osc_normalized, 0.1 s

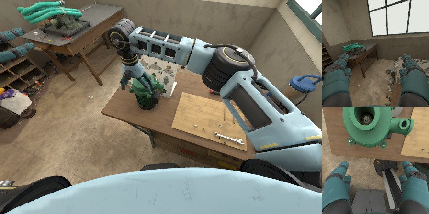R 478 79 299, -1 -1 -100, -30 -95 1, 112, tips 19 -66 131, 19 66 131, -19 66 131, -19 -66 131. L 476 426 528, 100 4 -7, 3 -99 -14, 112, tips 19 66 131, 19 -66 131, -19 -66 131, -19 66 131. Base. Camera 121 -3 675, 53 -4 -84, -8 -100 0

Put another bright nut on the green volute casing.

[-0.002, -0.002, 0.000, 0.000, 0.000, 0.000, -1.00, 0.000, 0.000, 0.000, 0.000, 0.000, 0.000, 0.000, 0.000, 0.000, 0.000, 0.000, 0.000, 0.000, 0.000, 0.000, 0.000, 0.000, 0.000, -1.00, 0.000, 0.000, 0.000, 0.000, 0.000, 0.000, 0.000, 0.000, 0.000, 0.000, 0.000, 0.000, -0.067, -0.135, 0.068]
